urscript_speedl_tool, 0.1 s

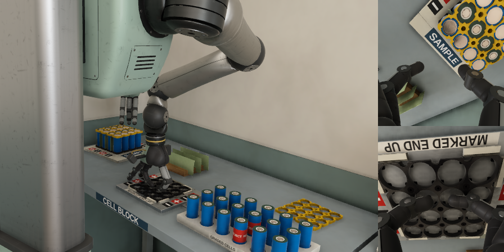R -79 495 1134, 3 100 0, -70 2 72, 18, tips 0 -19 129, 23 103 128, 0 17 130, -23 103 129. L -210 355 1471, 0 100 0, -9 0 100, 47, tips 0 34 145, 23 -100 132, 0 -32 147, -23 -100 132. Base. Camera 511, 1 25 97, 100 -5 0

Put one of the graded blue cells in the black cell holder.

speedl(in_tool([0.000, 0.000, 0.000, 0.00, 0.00, 0.00]), a=5) # right
rq_move(213) # right
set_thumb([0.000, 0.000, 0.000]) # right
set_index([0.000, 0.000, 0.000]) # right
set_middle([0.000, 0.000, 0.000]) # right
set_ring([0.000, 0.000, 0.000]) # right
speedl(in_tool([0.000, 0.000, 0.000, 0.00, 0.00, 0.00]), a=5) # left
rq_move(159) # left
set_thumb([0.000, 0.000, 0.000]) # left
set_index([0.000, 0.000, 0.000]) # left
set_middle([0.000, 0.000, 0.000]) # left
set_ring([0.000, 0.000, 0.000]) # left
set_base([0.000, 0.000, 0.00])
